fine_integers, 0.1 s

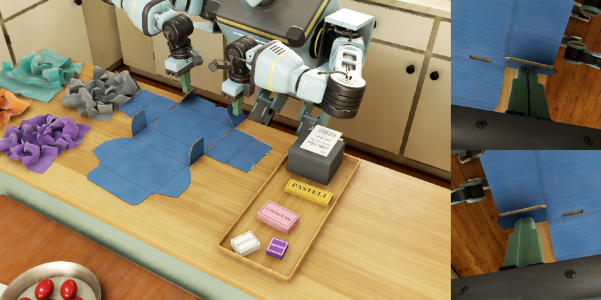R 375 -127 50, -1 8 -100, 100 0 -1, 0. L 375 70 50, 0 -8 -100, -100 0 0, 0. Base. Camera 1413 816 987, -60 -46 -65, -60 80 -1
37526,-12736,5048,-21831,-21728,-716,0,37537,7045,5010,21832,-21796,855,0,0,0,0

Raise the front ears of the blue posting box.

37514,-11134,3183,-21754,-21645,-948,0,37569,5410,3194,21735,-21724,1136,500,0,0,-1
